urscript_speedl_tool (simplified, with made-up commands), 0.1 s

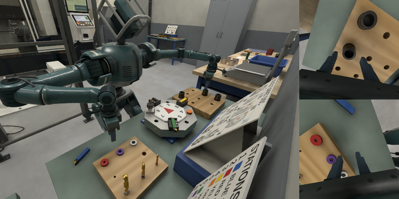R -151 464 447, -2 100 -1, -46 0 89, 34. L 456 431 947, 0 100 0, -51 0 -86, 60. Base. Camera 1350, 2 51 86, 100 -4 0

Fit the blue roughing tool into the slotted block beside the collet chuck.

right: speedl(in_tool([0.244, 0.075, 0.038, -0.02, -0.07, -1.49]), a=5)
right: rq_move(175)
left: speedl(in_tool([0.000, 0.000, 0.000, 0.00, 0.00, 0.00]), a=5)
left: rq_move(116)
set_base([0.000, 0.000, 0.00])
